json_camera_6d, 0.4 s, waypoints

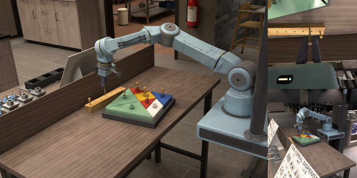R -148 -23 1481, -9 88 47, -43 39 -81, 11. Base. Camera 1530, -4 -91 -41
{"arm": {"position": [-0.148, -0.023, 1.481], "rotation": [0.899, 0.275, -0.342, -0.429, 0.389, -0.815], "gripper": 0.011}, "base": [0.000, 0.000, 0.000]}

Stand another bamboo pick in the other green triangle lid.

{"arm": {"position": [-0.039, 0.006, 1.419], "rotation": [0.899, 0.275, -0.342, -0.429, 0.389, -0.815], "gripper": 0.000}, "base": [0.000, 0.000, 0.000]}
